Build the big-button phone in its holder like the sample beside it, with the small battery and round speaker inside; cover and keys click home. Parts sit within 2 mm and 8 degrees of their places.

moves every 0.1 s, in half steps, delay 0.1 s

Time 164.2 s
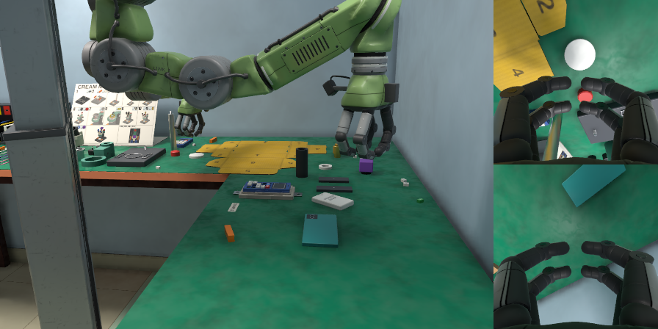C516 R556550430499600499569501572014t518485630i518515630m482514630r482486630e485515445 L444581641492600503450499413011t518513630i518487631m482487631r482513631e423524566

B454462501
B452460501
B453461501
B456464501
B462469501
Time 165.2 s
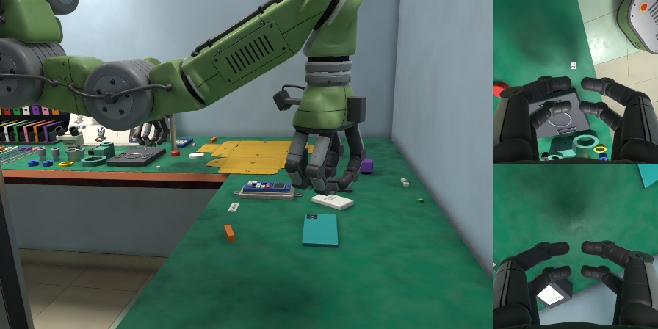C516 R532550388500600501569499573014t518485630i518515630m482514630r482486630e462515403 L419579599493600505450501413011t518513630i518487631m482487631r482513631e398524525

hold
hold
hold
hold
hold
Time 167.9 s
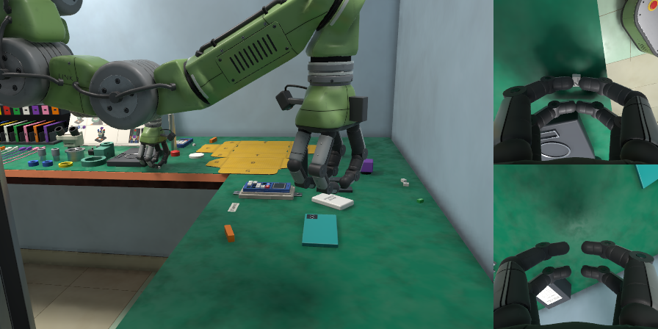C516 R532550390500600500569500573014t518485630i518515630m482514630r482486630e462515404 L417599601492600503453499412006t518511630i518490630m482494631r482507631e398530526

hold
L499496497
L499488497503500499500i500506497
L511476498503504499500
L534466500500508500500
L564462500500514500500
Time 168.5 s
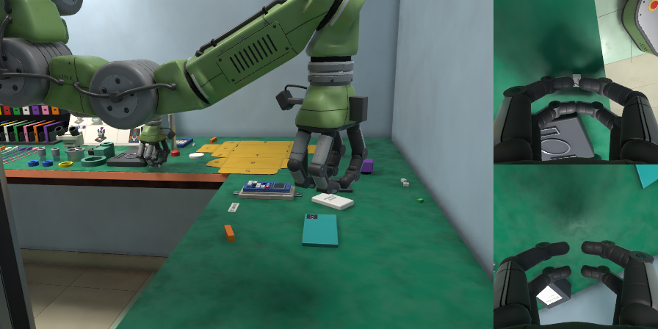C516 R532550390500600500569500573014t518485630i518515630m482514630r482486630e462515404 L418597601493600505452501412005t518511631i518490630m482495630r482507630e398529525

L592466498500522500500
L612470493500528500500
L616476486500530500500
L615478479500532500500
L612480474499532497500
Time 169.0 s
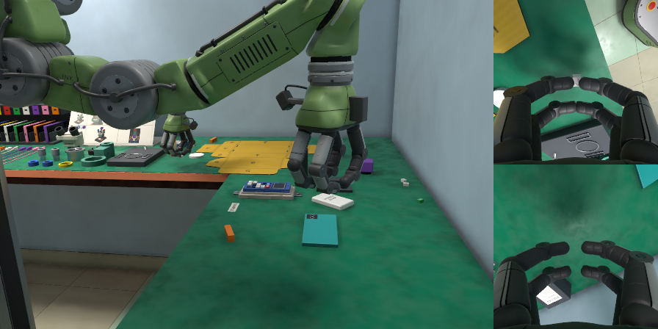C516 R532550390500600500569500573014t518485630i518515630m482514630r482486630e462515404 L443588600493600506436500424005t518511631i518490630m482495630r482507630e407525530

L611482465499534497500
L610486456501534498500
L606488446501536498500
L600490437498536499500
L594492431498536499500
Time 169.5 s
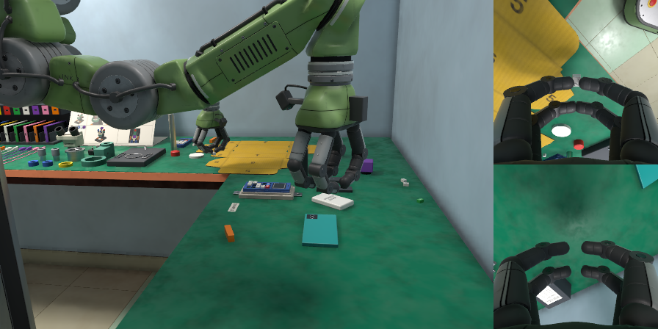C516 R532550390500600500569500573014t518485630i518515630m482514630r482486630e462515404 L473584590495600508415500447005t518511631i518490630m482495630r482507630e420521531

L589492422501536498500e539498481
L582494413501536498500e536502473
Re502498501 L573496408498534499500e532502471
L566498403498534499500
L560502397499532497500
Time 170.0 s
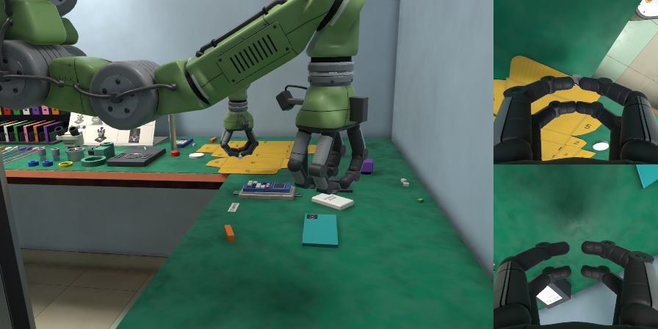C516 R532550390500600500569500573014t518485630i518515630m482514630r482486630e462515404 L496583569497600509403500477005t518511631i518490630m482495630r482507630e430520525

L553504394499532497500
L545508391498532499500
L537512396500528500500
L528516408500524500500
L519518426498518499500
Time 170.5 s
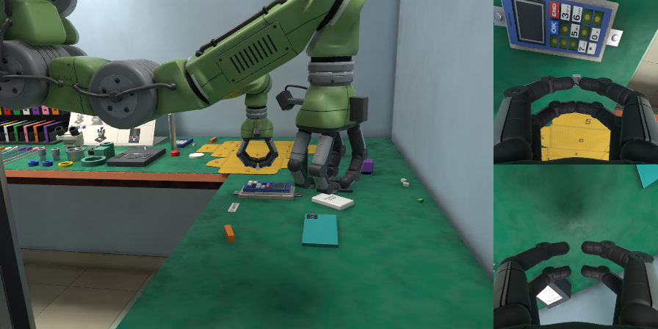C516 R532550389500600500569500573014t518485630i518515630m482514630r482486630e462515404 L510585541500600510400500506005t518511631i518490630m482495630r482507630e435520515

L512522451498512499500
L503520474498506499500
hold
L498500499
hold
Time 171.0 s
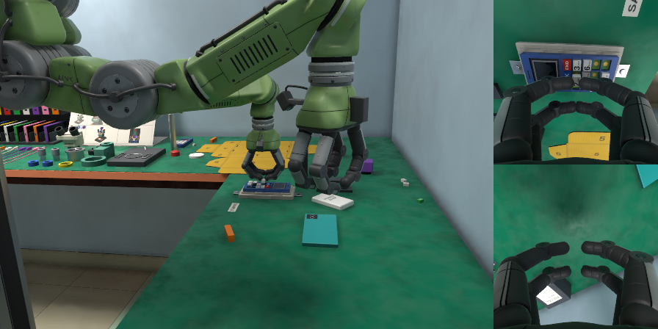C516 R533550389500600500569500573014t518485630i518515630m482514630r482486630e462515404 L513590529501600509401500516005t518511631i518490630m482495630r482507630e436522511

hold
hold
hold
L497498503
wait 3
L496504499500502500500
L496508499
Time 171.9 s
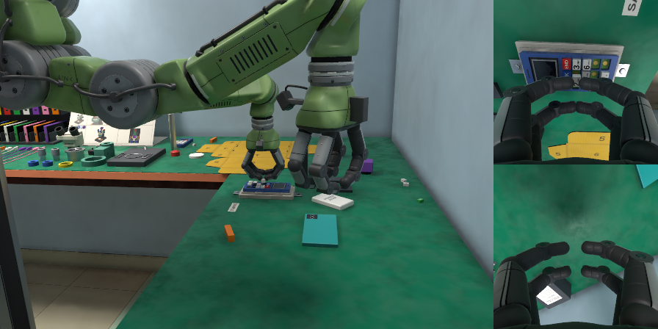C516 R532550389500600500569500573014t518485630i518515630m482514630r482486630e462515404 L513590529501600509401500516005t518511631i518490630m482495630r482507630e436522511

L498510499
L498508499
L497506501
L497506501500500500500
hold
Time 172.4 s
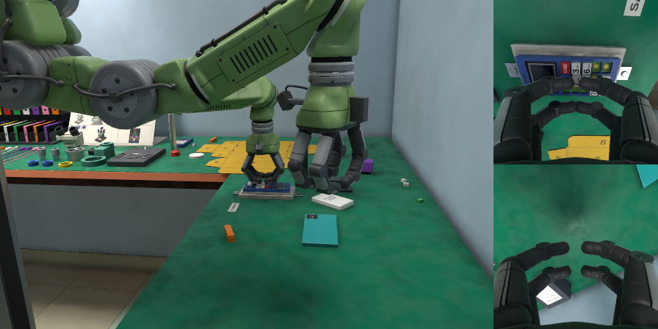C516 R532550389500600500569500573014t518485630i518515630m482514630r482486630e462515404 L513592529501600509401500516005t518511631i518490630m482495630r482507630e436522511

hold
Lt500497499i500505498m500503498r500497498
Lt500499499i500502499m500501499r500499499
Lt500501500i500499500m500499500r500501500
Lt500502500m500499500r500501500
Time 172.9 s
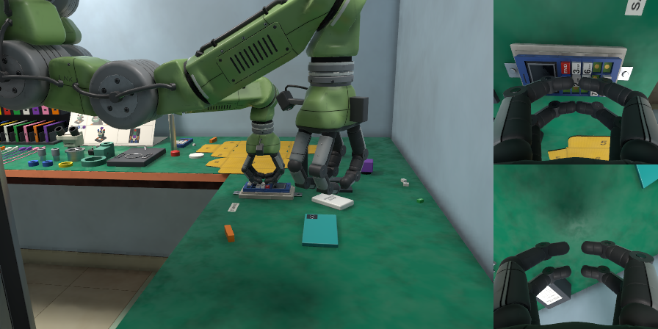C516 R532550389500600500569500573014t518485630i518515630m482514630r482486630e462515404 L513592529501600509401500516005t518511630i518490631m482494630r482507630e436522511

Lt500503500i500498500m500498500r500502500
Lt500503500i500497500m500497500r500502500
Lm500498500r500502500
Li500497501
hold
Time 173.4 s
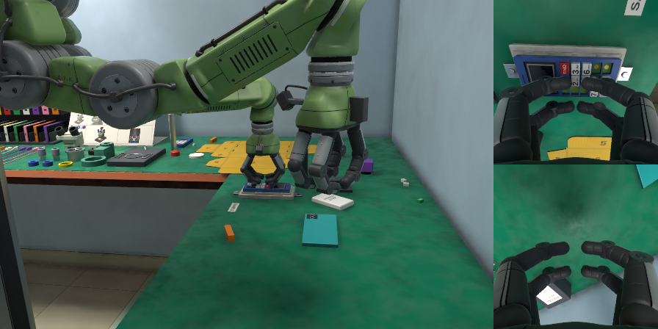C516 R532550389500600500569500573014t518485630i518515630m482514630r482486630e462515404 L513593529501600509401499516011t518514630i518487630m482491630r482510630e436522511

L499492502i500498501
L496484505
L483476522500494500500t500499500i500501500m500496500r500502500
L468470546498486499500
L450466571496478500500r500502500
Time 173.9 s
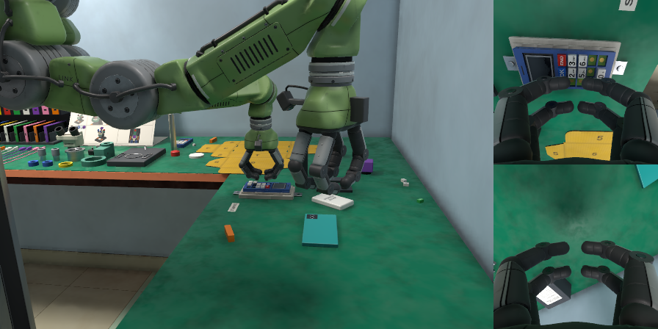C516 R533550389500600500569500573014t518485630i518515630m482514630r482486630e462515404 L511589532501600509401499514012t518514630i518486631m482489630r482511630e435522512

L437464589496472500500
L429464597497470501500
L426466596497470501500
L423468591497468501500
L421470590496468499500
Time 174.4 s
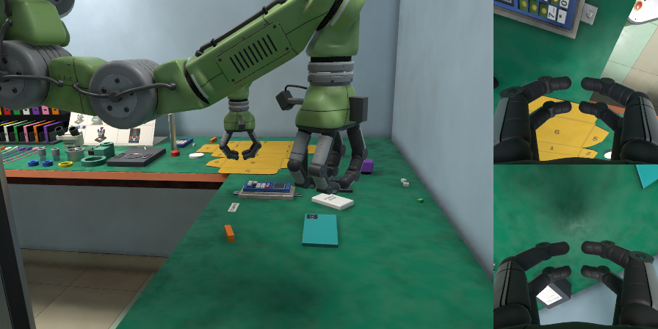C516 R532550390500600500569500573014t518485630i518515630m482514630r482486630e462515404 L494580555499600505401500488011t518513630i518487631m482487630r482512630e425521519

L418472589496470499500
L414472587497470501500
L413472583497468501500
L415476579498468499500
L418480570498472499500
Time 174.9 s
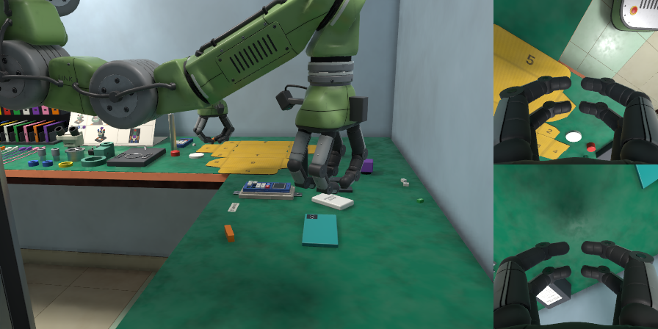C516 R532550390500600500569500573014t518485630i518515630m482514630r482486630e462515404 L472573578500600502408500460011t518513630i518487631m482487630r482512630e416518525

L429484559498478499500
L445492544500482500500
L461498530500488500500
L477500515500494500500
hold
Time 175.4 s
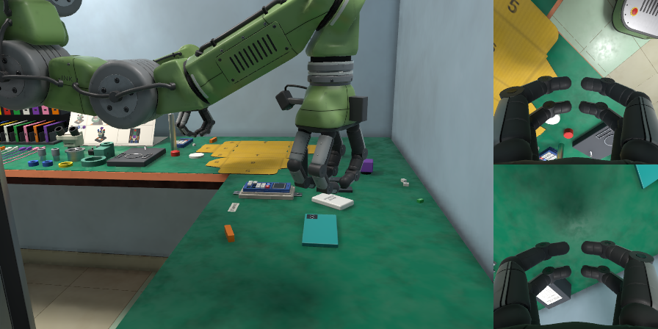C516 R532550390500600500569500573014t518485630i518515630m482514630r482486630e462515404 L458570590501600500416500445011t518513630i518487631m482487630r482512630e411516529

hold
hold
hold
hold
L501500498
hold
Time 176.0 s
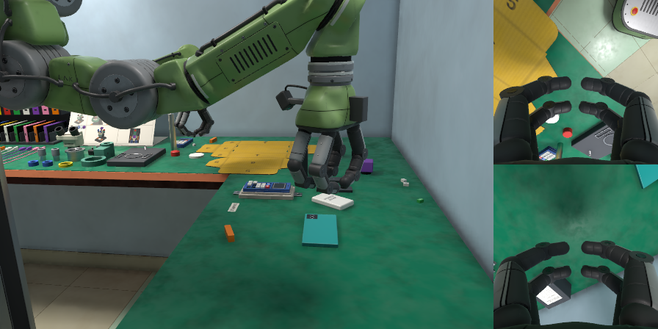C516 R532550390500600500569500573014t518485630i518515630m482514630r482486630e462515404 L457570590500600500416500445011t518513630i518487631m482487630r482512630e410516529

hold
hold
B502501498
B508503491
B517506482
B526509473
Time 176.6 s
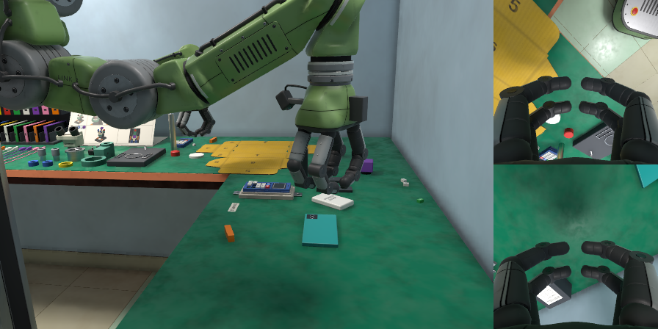C516 R532550389500600500569500572014t518485630i518515630m482514630r482486630e462515404 L459570590501600500416501446011t518513630i518487631m482487630r482512630e412516530

B535511464
B543513456
B549515450
B553517446
B556518442
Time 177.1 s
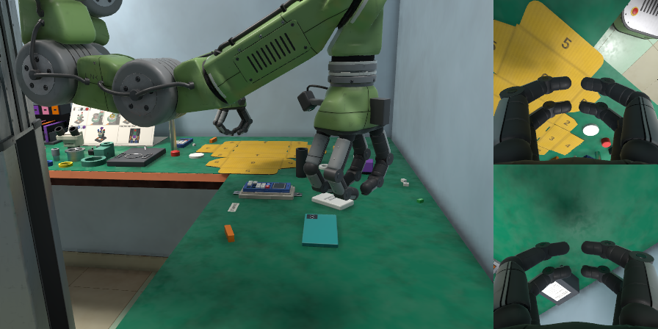C516 R539550382500600500579500562014t518485630i518515630m482514630r482486630e472515406 L495570591501600500409501458011t518513630i518487631m482487630r482512630e439516538

B557518440
B558517440
B557517442
B554516444
B548515449
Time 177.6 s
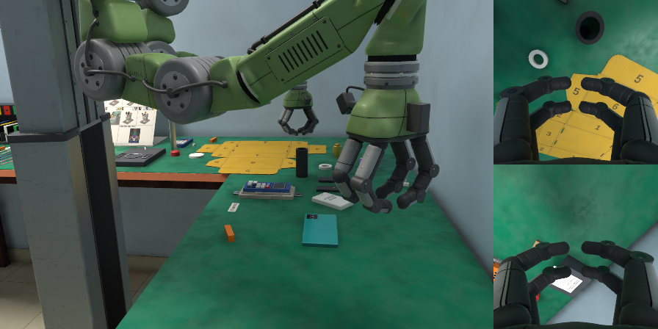C516 R547550369500600500590500543014t518485630i518515630m482514630r482486630e486515408 L549571583500600500402500479011t518513630i518487631m482487630r482512630e483516543

L494496498 B543514455
B536512463
B528509471
B519506480
B509504490
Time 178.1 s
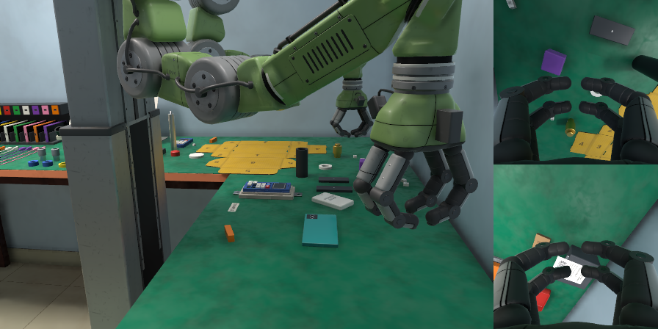C516 R551550359500600500596500529014t518485630i518515630m482514630r482486630e496515406 L586571570500600500400500494011t518513630i518487631m482487630r482512630e514516541

hold
hold
hold
hold
hold
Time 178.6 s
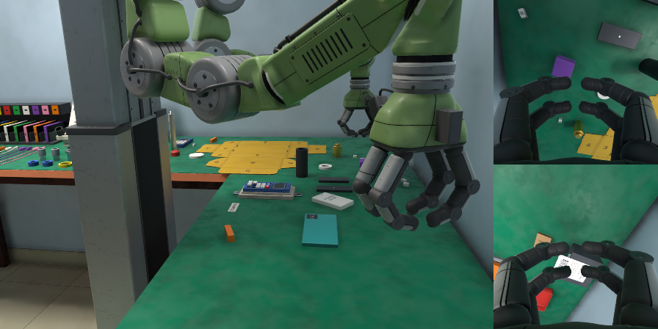C516 R550550358500600500596500527014t518485630i518515630m482514630r482486630e497515406 L588570569501600500400501496011t518513630i518487631m482487630r482512630e517516540

L518500474502518500500
R498498500 L531500446504538499500
L544506417506558499500
L553514401506570499500
L555520390508576497500
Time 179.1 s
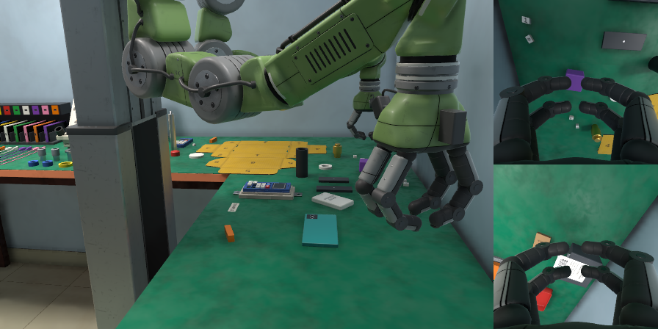C516 R551550358500600500596500527014t518485630i518515630m482514630r482486630e497515406 L595571559501600502402500520011t518513630i518487631m482487630r482512630e520517537

L551522387507576495500
L546526386505576495500
L542526387503576495500
L536528386503576493500
L532528386503574491500
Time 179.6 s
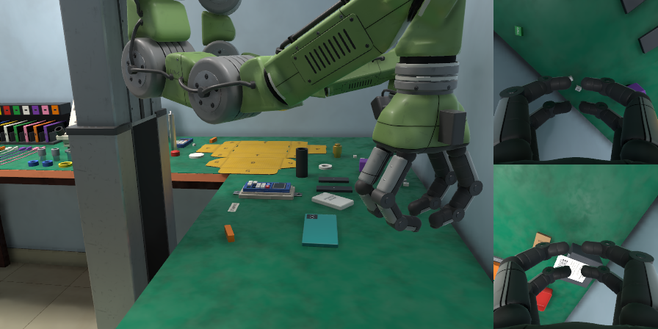C516 R551550358500600500596500527014t518485630i518515630m482514630r482486630e497515406 L609578529506600506438499579011t518513630i518487631m482487630r482512630e528521527

L526528396501566492500
L518526411501556494500
L511524437499542494500
L507520458499528496500
L503512481500514498500
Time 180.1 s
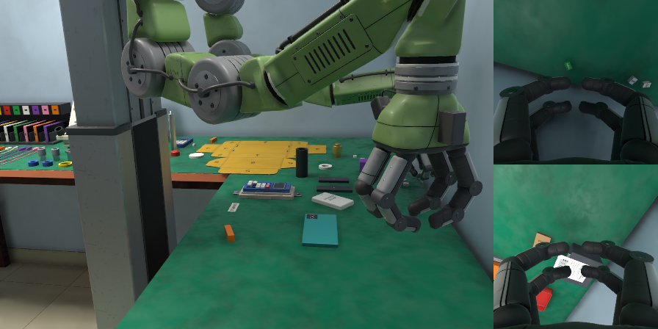C516 R551550358500600500596500527014t518485630i518515630m482514630r482486630e497515406 L616585503514599502489499599011t518513630i518487631m482487630r482512630e531523519

hold
L498498500498500498500
hold
L498500502498498500500t500501500i500499500m500499500r500502500
L492508501499488504500
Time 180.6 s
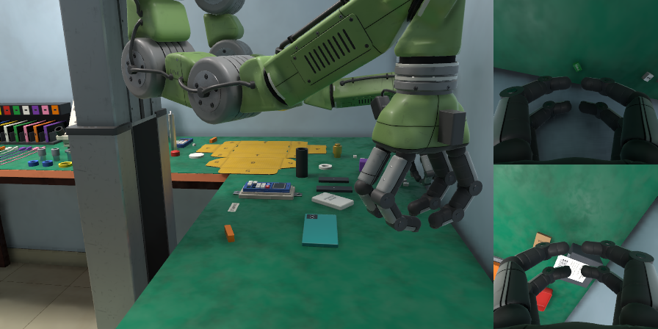C516 R551550358500600500596500527014t518485630i518515630m482514630r482486630e497515406 L616587501515599501496500600011t518513630i518487631m482487630r482512630e531524518

L484518499499474508500
L477526496498462513500
L475530494496458513500
L477530496494460513500
L479524498494466511500
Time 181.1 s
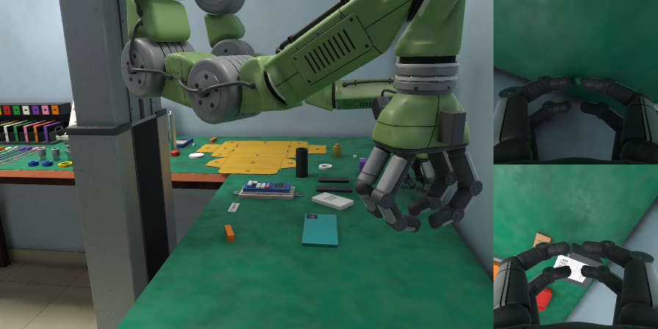C516 R551550358500600500596500527014t518485630i518515630m482514630r482486630e497515406 L612592500507600502471500596013t518514630i518486631m482486630r482514630e533523517

L486516499495474507500
L487514498497482505500
L492516499
L496518501
L500512502
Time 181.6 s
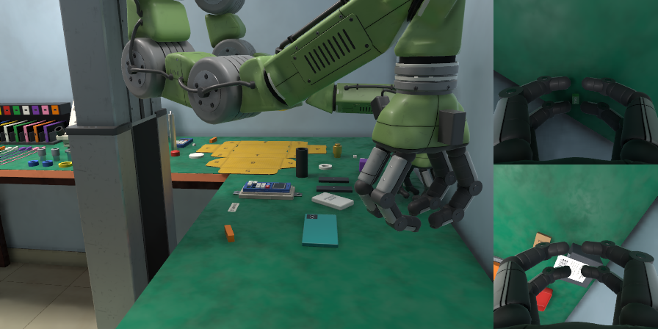C516 R551550358500600500596500527014t518485630i518515630m482514630r482486630e497515406 L609597499500600499452501588013t518514630i518486631m482486630r482514630e534522517

hold
hold
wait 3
Lt500495500i500505500m500505500r500495500
hold
Lt500495500i500505500m500505500
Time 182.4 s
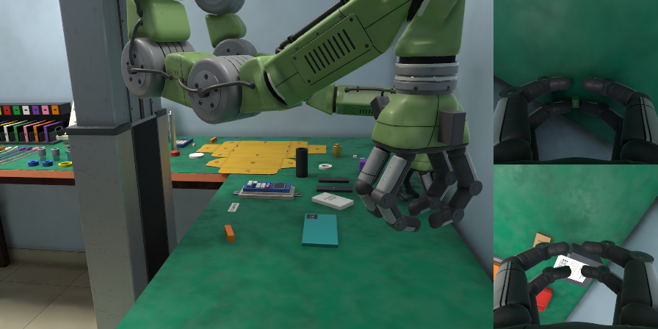C516 R551550358500600500596500527014t518485630i518515630m482514630r482486630e497515406 L609599499500600499452501588011t518513630i518487631m482487630r482514630e535523517

Lt500497500i500505499m500505500r500495500
Lt500497501i500505500m500500499r500500499
Lt500497500i500505500m500500499r500500499
L496496501t500498500i500501500m500502499r500498499
L498488500500498500500t500499498i500503497m500505498r500495498
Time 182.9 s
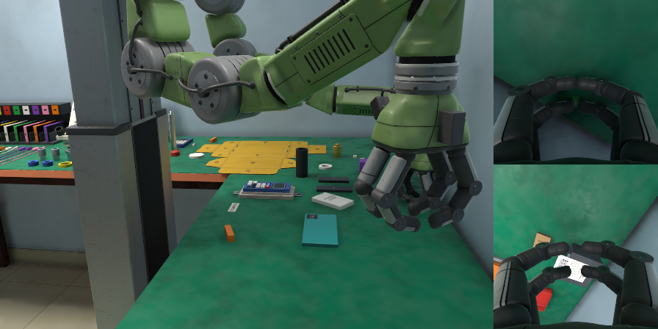C516 R551550358500600500596500527014t518485630i518515630m482514630r482486630e497515406 L609599499500600499452501588000t518507631i518494631m482490631r482511631e535523517

L494478501500506500500t500500498i500502497
L487472498500520500500
L481468493500540500500i500502499
L472470491502562500500e478510500
L466472490502576500500t500499500e473514499
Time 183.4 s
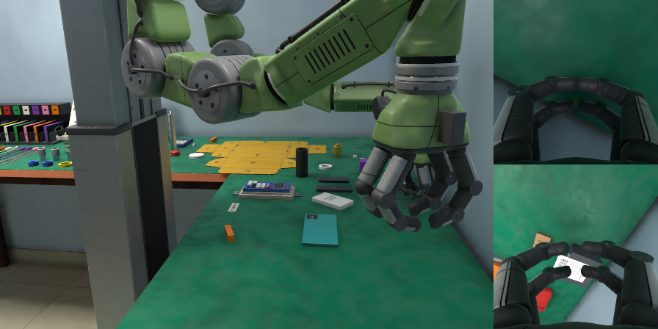C516 R551550358500600500596500527014t518485630i518515630m482514630r482486630e497515406 L607594498501600499465501594000t518508630i518494629m482490631r482511631e532523517

L464474490500582502500e474512501
L465476488500582502500e476508500
L465480488500582500500e476510500
L465482488500582500500e476510500
L463482488500582500500e476510500
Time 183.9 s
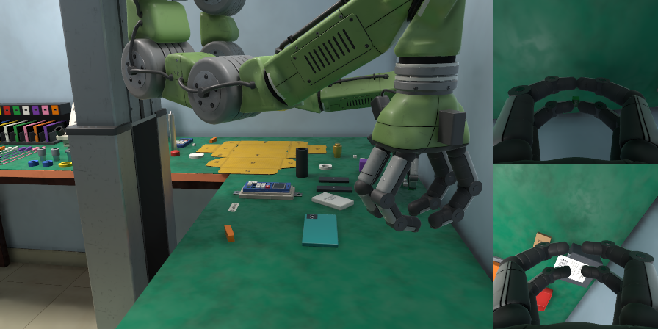C516 R551550358500600500596500527014t518485630i518515630m482514630r482486630e497515406 L598587495501600500536500593000t518508630i518494630m482490631r482511631e524526517

L465482488500582502500e478508500
L463484488500582502500e480508500
L465484488500582500500e478510500
L463486488500582500500
L466486490500578500500
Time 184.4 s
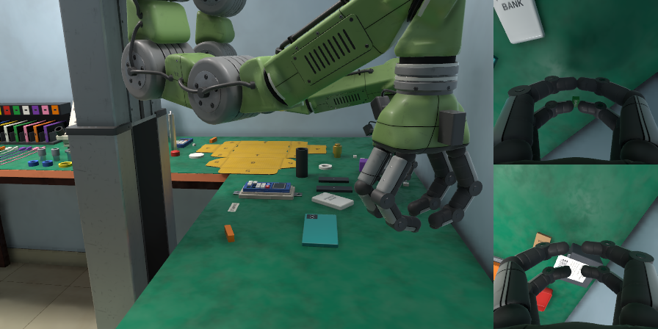C516 R551550358500600500596500527014t518485630i518515630m482514630r482486630e497515406 L589583491501600500590499543000t518508630i518494630m482490631r482511631e516529518

L470486491500568500500
L477490494500554502500
L483494495500542502500
L489496498500526500500
hold
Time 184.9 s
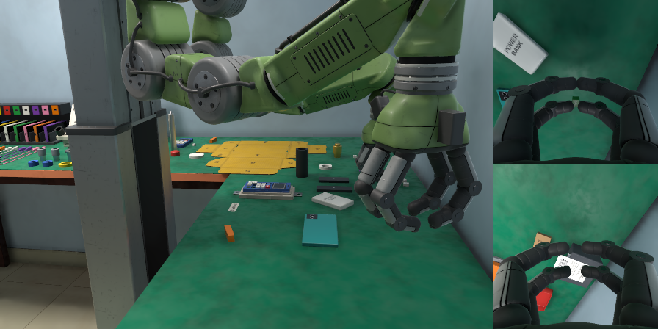C516 R551550358500600500596500527014t518485630i518515630m482514630r482486630e497515406 L582580489500600500599500487000t518508630i518494630m482490631r482511631e512531518

L498498502500502500500
L498500502
hold
hold
B498501500
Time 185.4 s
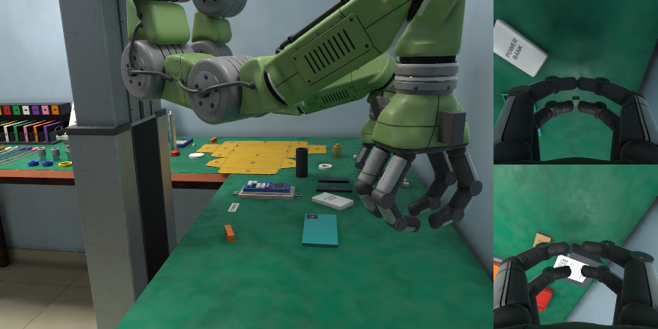C516 R551550358500600500596500527014t518485630i518515630m482514630r482486630e497515406 L582580488500600500598500482000t518508630i518494630m482490631r482511631e511531518

B492503500
B481508501
B470513501
B460518501
B452521502
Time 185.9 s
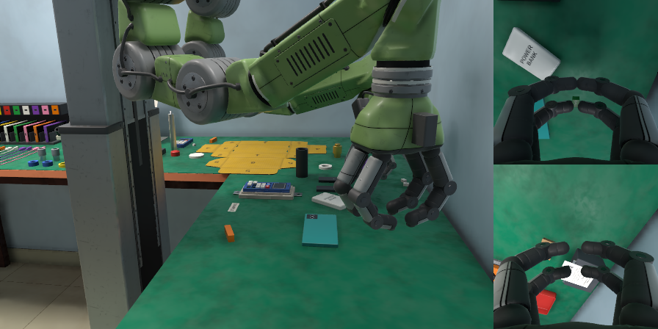C516 R543551363500600501596500527014t518485630i518515630m482514630r482486630e491515411 L574580494500600500598500483000t518508630i518494630m482490631r482511631e504531523

B445524502
B441526502
B439527502
B439527503
B441526502
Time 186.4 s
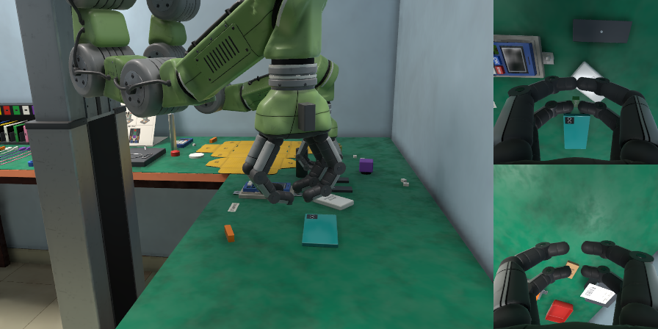C516 R516550382500600500596500528014t518485630i518515630m482514630r482486630e465515428 L546580513500600500599500483000t518508630i518494630m482490631r482511631e478531541

B444524502
B450521502
B459518502
L502500498 B468515501
B478510501
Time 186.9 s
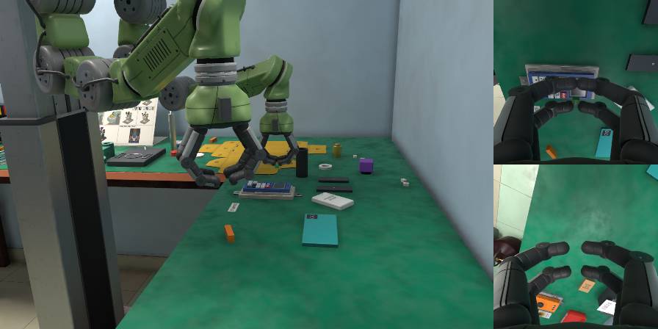C516 R492549399500600500596500529014t518485630i518515630m482514630r482486630e441515445 L521580530501600500599499484000t518508630i518494630m482490631r482511631e453531558

B489505500
hold
hold
hold
hold
